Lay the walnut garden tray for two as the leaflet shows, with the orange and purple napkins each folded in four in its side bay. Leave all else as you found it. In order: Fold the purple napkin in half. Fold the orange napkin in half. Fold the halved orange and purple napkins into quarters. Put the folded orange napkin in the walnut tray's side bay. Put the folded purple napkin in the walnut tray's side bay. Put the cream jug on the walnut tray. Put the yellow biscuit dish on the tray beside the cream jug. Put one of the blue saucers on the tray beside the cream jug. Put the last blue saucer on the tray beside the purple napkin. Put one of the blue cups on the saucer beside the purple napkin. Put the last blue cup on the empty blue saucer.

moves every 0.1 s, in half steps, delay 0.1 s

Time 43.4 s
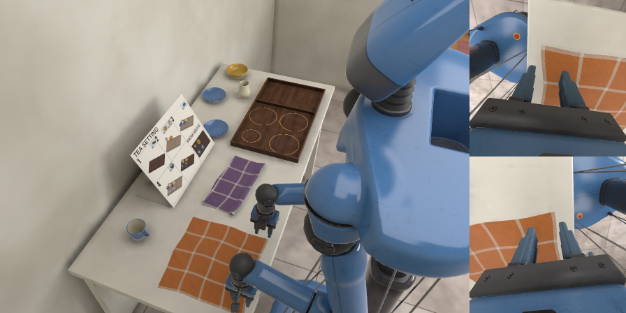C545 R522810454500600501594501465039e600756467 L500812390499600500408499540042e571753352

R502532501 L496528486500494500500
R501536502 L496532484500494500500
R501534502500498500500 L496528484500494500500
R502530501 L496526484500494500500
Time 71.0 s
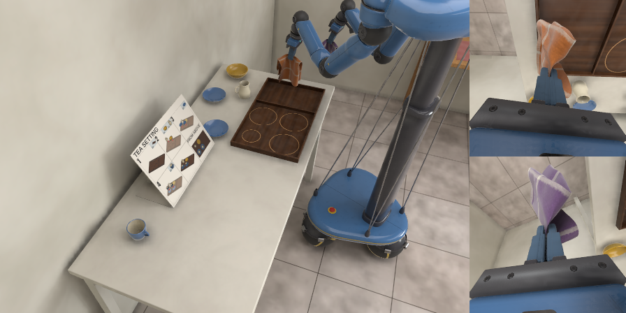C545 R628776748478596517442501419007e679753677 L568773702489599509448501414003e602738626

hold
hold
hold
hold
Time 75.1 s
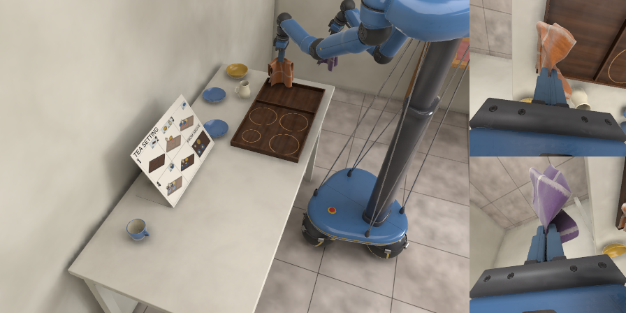C545 R628776748478596517442502419007e679753677 L556783710500600500465500406003e591723638

L489554466
L486548462
L485544458
L484542456
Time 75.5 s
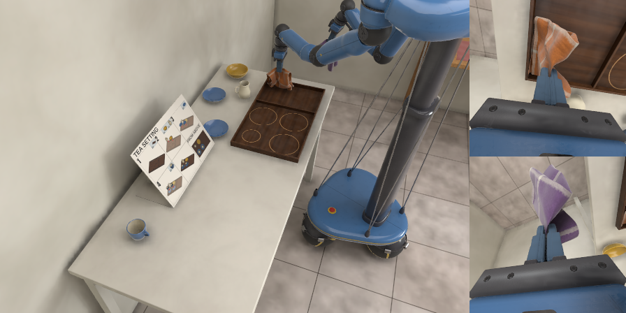C545 R628776748478596517442502419007e679753677 L554795703500600500464500407003e591729633

L482542455
L484542456
L484542456
L484544456
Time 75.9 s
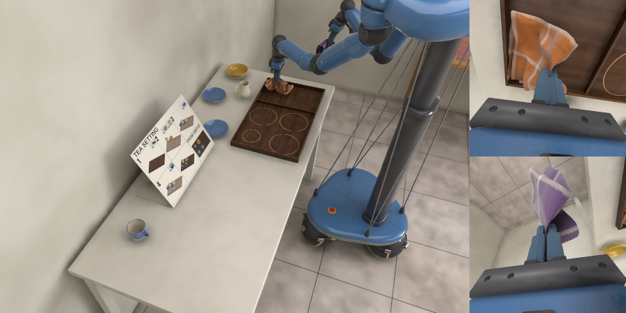C545 R628776748478596517442502419007e679753677 L550806692500600500464500407003e591736624

L484544456
L485544458
L486538464
L490530472500500500522
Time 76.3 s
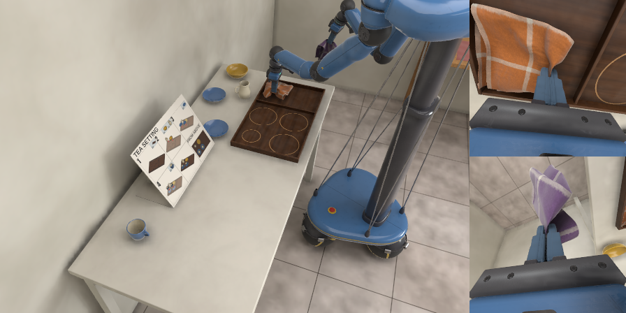C545 R628776748478596517442502419007e679753677 L546815683500600500464500407003e591739618

L495516482
L498504493500500500540
L496496493500500500533
L494494486
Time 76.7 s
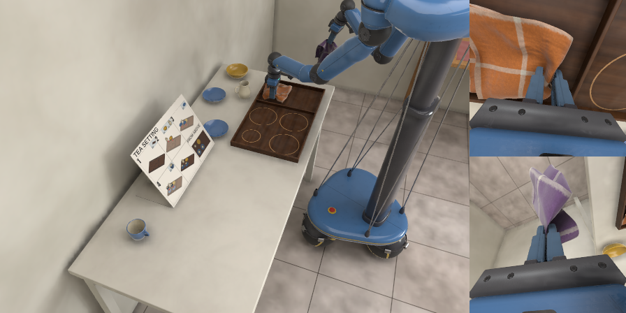C545 R628776748478596518442502419007e679753677 L545818679500600500464500407033e591740616

L497494489
hold
L501500498
hold
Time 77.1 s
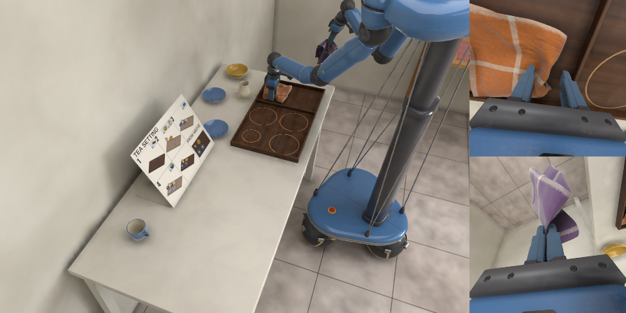C545 R628776748478596518442502419007e679753677 L544818677500600500464500407044e591741615

hold
hold
R490500485500498500500 L500480500
R477502466500494500500 L497460497
R463502447500492500500 L484450483
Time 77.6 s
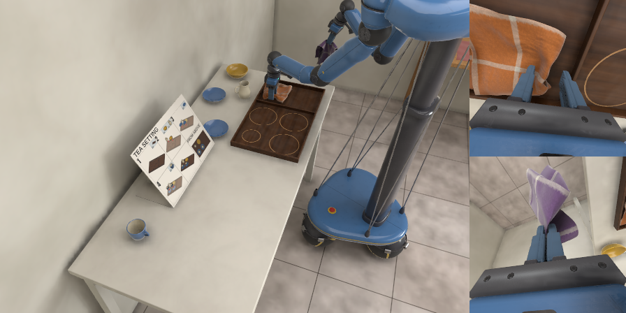C545 R625776745478596517444502417007e679753675 L544813677500600500464500407044e592742614

R453504432500490500500 L470450466
R446504423500490500500 L457470450
R444504421498488501500 L447490440
R444504421498488501500 L455500449
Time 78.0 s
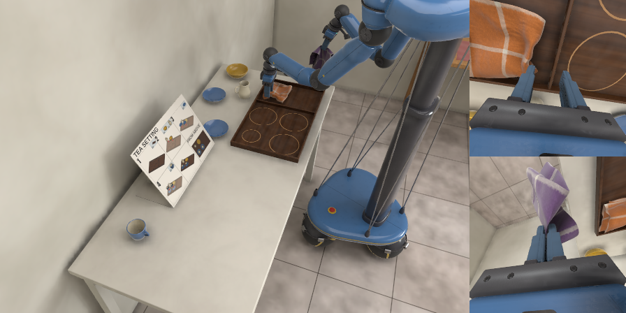C545 R615777731477596516449502414007e679754670 L537807669500600500464500407044e590743610

R444506421500488500500 L469500466
R446506421500488500500 L484500483
R446504421498488501500
R447504426498488501500
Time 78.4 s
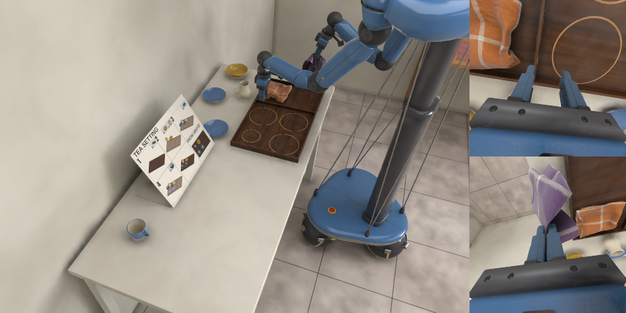C545 R603778713476596513457501410007e678755665 L531807662501600500464500407044e588744607

R452504431498490501500
R462504447498492499500
R473502463500494500500
R487500481
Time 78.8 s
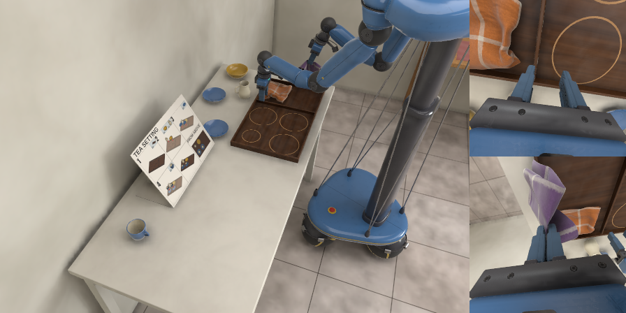C545 R593779700475596510464501407007e675755663 L531807663500600500464500407044e588744607

hold
hold
hold
hold
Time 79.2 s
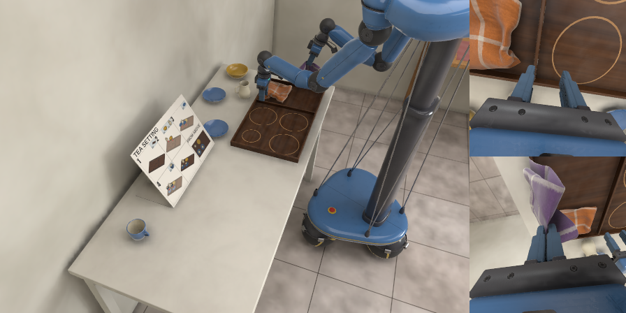C545 R592779698475596510464501407007e674755663 L531807663500600500464500407044e588744607

hold
hold
hold
hold
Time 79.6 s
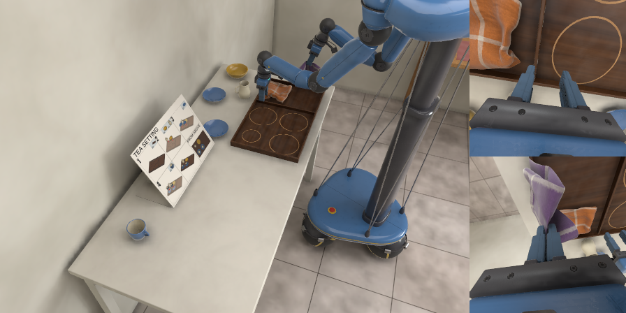C545 R592779698475596510464500407007e674755663 L531807663500600500464500407044e588744607

R502516492498500493500
R501532484494500486500
R500542479492500483500
R499550475493500481500
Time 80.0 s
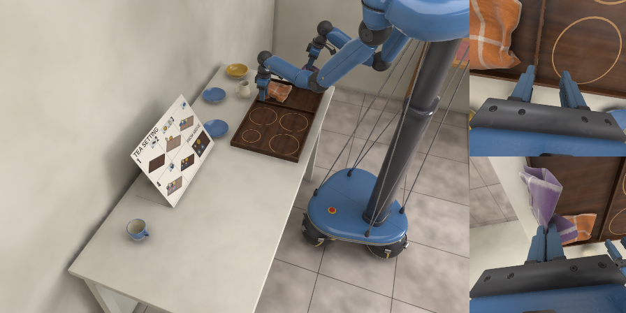C545 R592785696483598507464500407007e672754663 L531807663500600500464500407044e588744607

R497552468493500481500
R492550462494502484500
R488546457495500488500
R487544452496500493500
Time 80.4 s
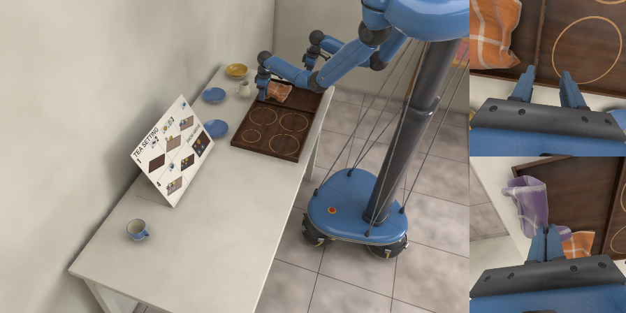C545 R591795689495600503464501407007e669753663 L531807663500600500464500407044e588744607

R485544452497500495500
R483544453497500495500
R482544455497500495500
R484544456
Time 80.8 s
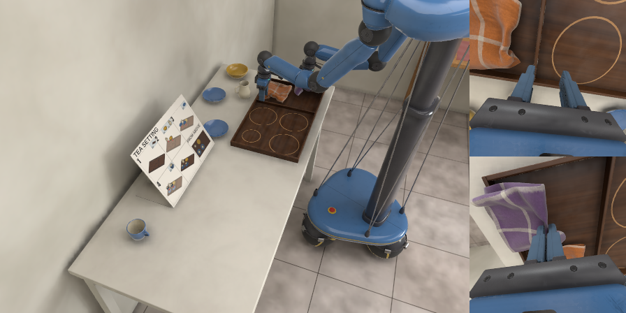C545 R588805678499600501464501407007e666753661 L531807663500600500464500407044e588744607

R485546454
R484544456
R486538462
R488530469500500500518
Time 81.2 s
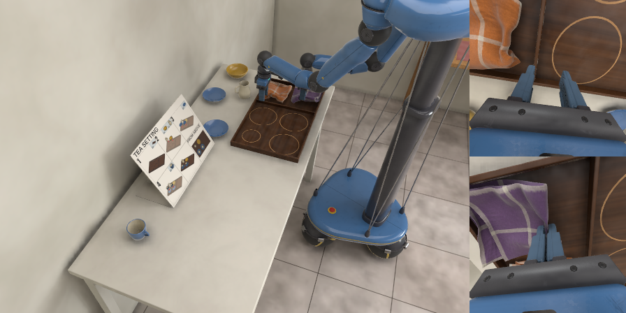C545 R584816668500600501464501407007e663752658 L531807663500600500464500407044e588744607

R494516484
R498504493500500500537
R497496491
R494494486
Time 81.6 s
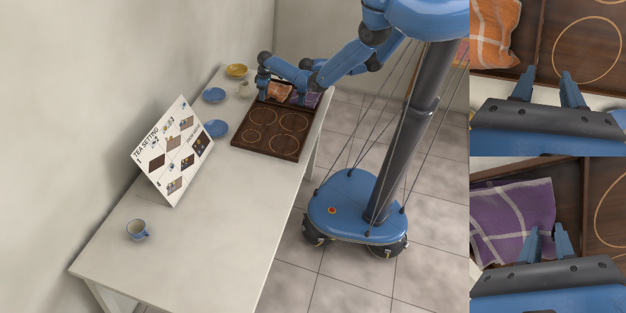C545 R583819665501600501464501407033e662751657 L531807663500600500464500407044e588744607

R497494491
R499498496
hold
hold
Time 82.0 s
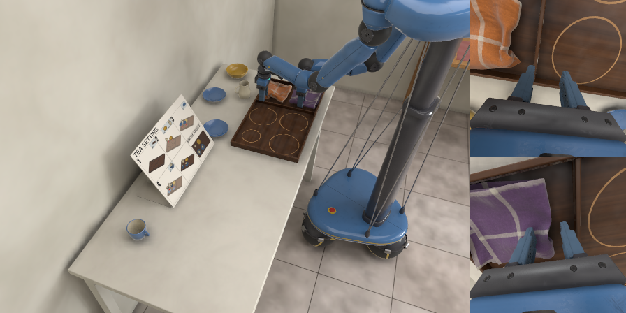C545 R582818663501600501464501407044e661751657 L531807663500600500464500407044e588744607

R500478500 L501500484
R501456504499500502503 L501500463
R504444522 L499498439
R506444543500500500508 L499498425
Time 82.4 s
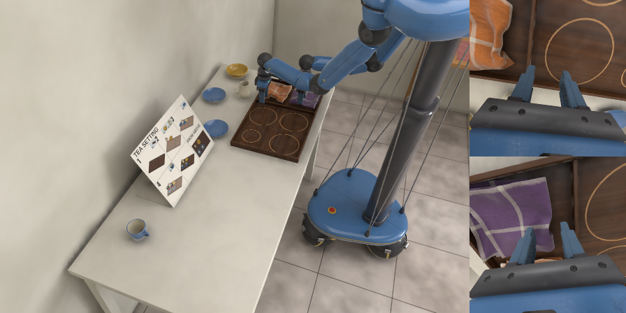C545 R582810665499600500464500407044e662751657 L531807655500600500464500407044e591747602

R509456569 L499500418
R513472589501500498513 L500500423
R515478598 L499500439
R512480600500500500505 L500500458
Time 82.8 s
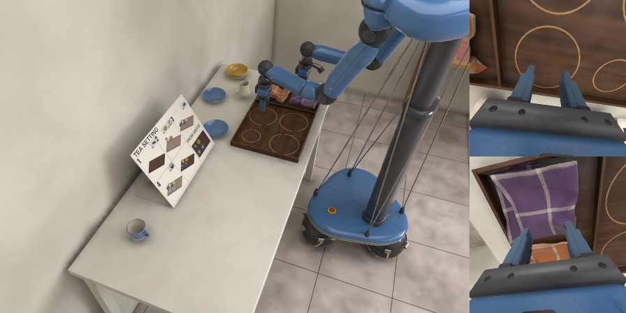C545 R585802683500600500464500407057e662751663 L531807639500600501464501407044e596751592

R512480600 L500500479
R515480598500500500505
R513478598
R513478598501500498505
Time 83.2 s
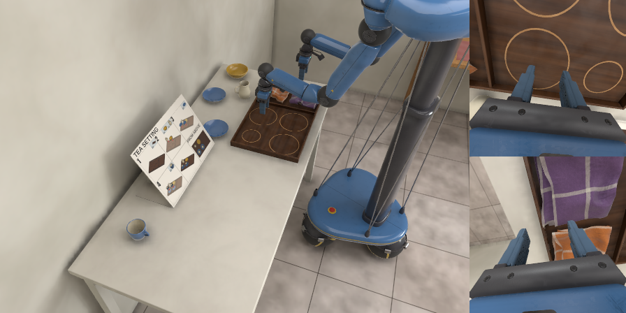C545 R587799703500600500464499407067e660749669 L531807636500600500464500407044e597752591

R513478598
R513478598502500501505
R513478596
R515478596500502500504
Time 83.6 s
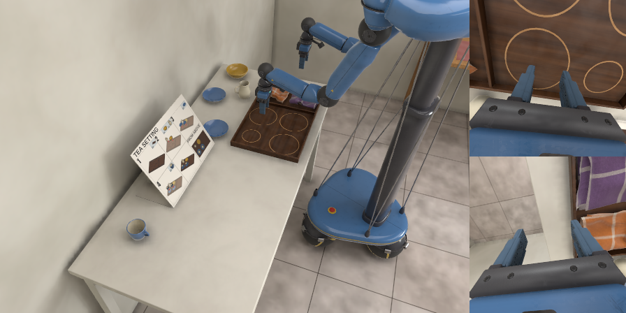C545 R590793727500600500464500407077e655744681 L531807636500600500464500407044e597752591

R514478594
R512480587502500501503
R509486569
R507490546
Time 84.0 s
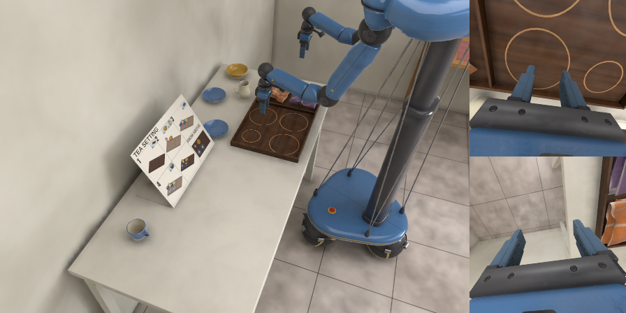C545 R593789746500600500463500407084e652737692 L531807636500600500464500407044e597752591

R504492522
R500496506
hold
hold
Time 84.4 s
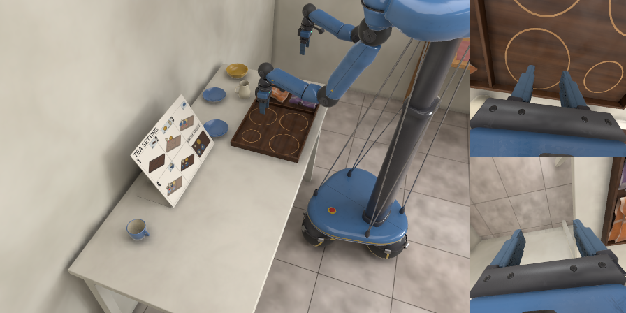C545 R593789749500600500463500407084e651736694 L531807636500600500464500407044e597752591

hold
L500500500
B502503504
B506512515
B512525531
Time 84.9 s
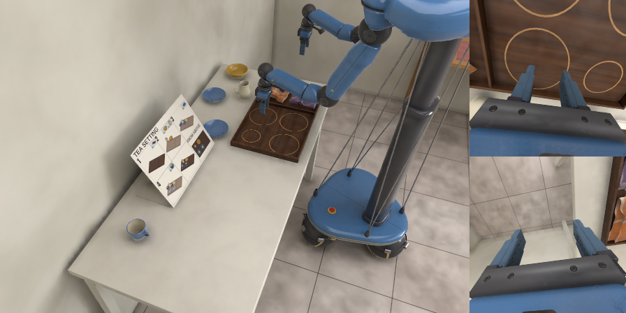C545 R592789749500600500464500407084e651736694 L530807635500600500465500406044e596752591

R491500495501500498500 B518538545
B523548555
B524553561
R495498494 B524553562
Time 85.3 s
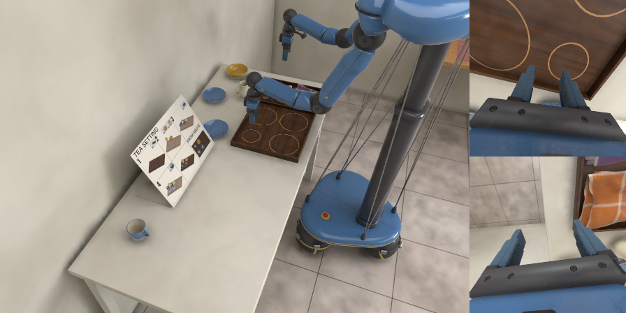C545 R560789731499600500476500403084e624736684 L512806611500600500477500403044e583752574

B522548558
B519541550
B513531538
B508518523
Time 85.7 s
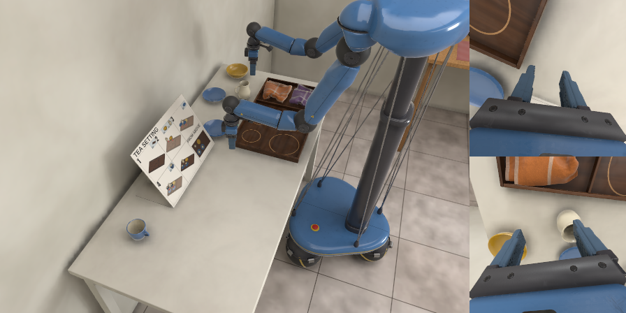C545 R515789697501600500494501400084e588736663 L490807570501600501495501400044e567752548

hold
hold
hold
hold
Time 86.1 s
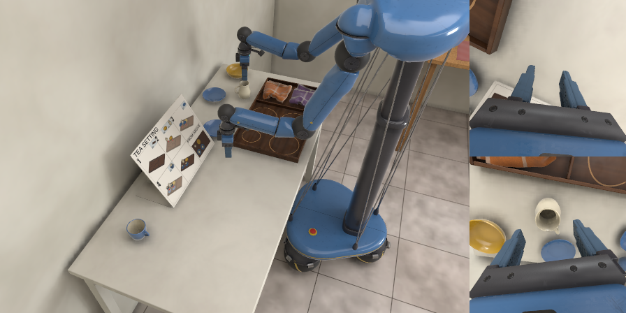C545 R508789689500600500497500400084e581736658 L488807562500600500499500400044e565752542

hold
hold
hold
hold
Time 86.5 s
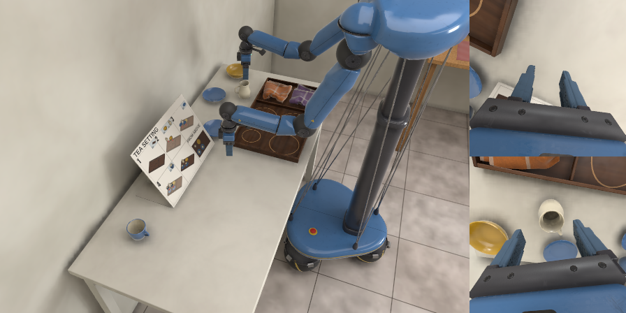C545 R507789689500600500497500400084e581736658 L487807562500600500499500400044e565752542

hold
hold
R502516501
R499534498
